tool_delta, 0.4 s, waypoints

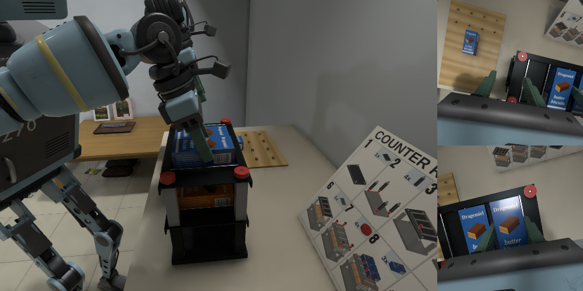R -29 225 403, 34 94 4, 11 0 -99, 55. L -51 179 618, 34 94 4, 10 1 -99, 58. Base. Camera 1307, -1 48 88, 100 2 0

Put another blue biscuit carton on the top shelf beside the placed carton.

R498500506500500500498 L500500500
